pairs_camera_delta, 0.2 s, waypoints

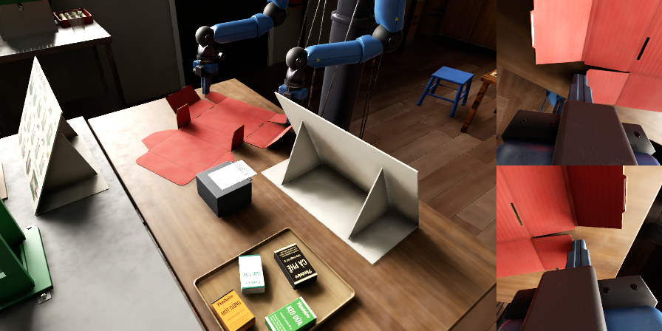R -180 -319 1429, -6 82 57, -83 -36 43, 0. L 157 -174 1251, -4 83 56, -82 -34 45, 0. Base. Camera 676, 0 -78 -63

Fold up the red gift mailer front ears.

R: position x=+12 y=-10 z=-17 rotation rx=-0.4 ry=+0.4 rz=-0.6 | L: position x=-11 y=-20 z=-8 rotation rx=+0.4 ry=-0.4 rz=+0.6 | base forward=+0 left=+0 turn_left=+0.0
